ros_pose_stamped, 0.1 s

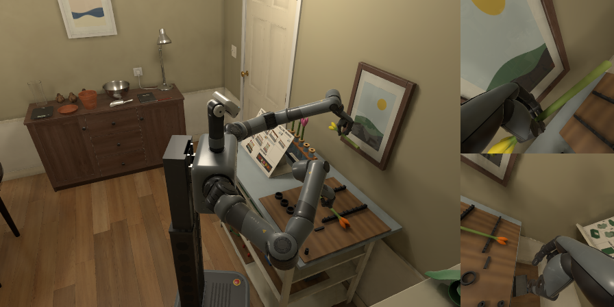R 491 -86 294, -1 0 -100, 100 1 -1, 15, tips 17 25 123, 25 68 125, 6 44 75, -13 40 67. L 697 439 341, -10 -10 -99, -98 -18 12, 8, tips 17 -34 123, 25 -58 124, 6 -58 124, -14 -42 57. Base. Camera 162 -1036 1186, -4 83 -56, 100 6 0
right_pose: {position: {x: 0.4913, y: -0.0859, z: 0.2937}, orientation: {x: -0.704, y: -0.710, z: 0.002, w: 0.005}}
right_gripper: {position: 0.0146}
right_thumb: {thumb_x: 0.0165, thumb_y: 0.0248, thumb_z: 0.1234}
right_index: {index_x: 0.0254, index_y: 0.0680, index_z: 0.1247}
right_middle: {middle_x: 0.0056, middle_y: 0.0437, middle_z: 0.0746}
right_ring: {ring_x: -0.0131, ring_y: 0.0401, ring_z: 0.0668}
left_pose: {position: {x: 0.6971, y: 0.4389, z: 0.3412}, orientation: {x: 0.767, y: -0.637, z: -0.006, w: 0.071}}
left_gripper: {position: 0.0077}
left_thumb: {thumb_x: 0.0166, thumb_y: -0.0340, thumb_z: 0.1228}
left_index: {index_x: 0.0245, index_y: -0.0582, index_z: 0.1240}
left_middle: {middle_x: 0.0056, middle_y: -0.0582, middle_z: 0.1242}
left_ring: {ring_x: -0.0135, ring_y: -0.0423, ring_z: 0.0568}
base: {forward: 0.0000, left: 0.0000, turn_left: 0.000}

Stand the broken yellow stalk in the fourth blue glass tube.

right_pose: {position: {x: 0.4912, y: -0.0859, z: 0.2937}, orientation: {x: -0.704, y: -0.710, z: 0.002, w: 0.005}}
right_gripper: {position: 0.0143}
right_thumb: {thumb_x: 0.0166, thumb_y: 0.0247, thumb_z: 0.1234}
right_index: {index_x: 0.0258, index_y: 0.0674, index_z: 0.1247}
right_middle: {middle_x: 0.0056, middle_y: 0.0437, middle_z: 0.0747}
right_ring: {ring_x: -0.0133, ring_y: 0.0398, ring_z: 0.0661}
left_pose: {position: {x: 0.6868, y: 0.4601, z: 0.3755}, orientation: {x: 0.775, y: -0.628, z: -0.051, w: 0.037}}
left_gripper: {position: 0.0000}
left_thumb: {thumb_x: 0.0187, thumb_y: -0.0471, thumb_z: 0.1184}
left_index: {index_x: 0.0236, index_y: -0.0511, index_z: 0.1214}
left_middle: {middle_x: 0.0056, middle_y: -0.0518, middle_z: 0.1209}
left_ring: {ring_x: -0.0133, ring_y: -0.0415, ring_z: 0.0572}
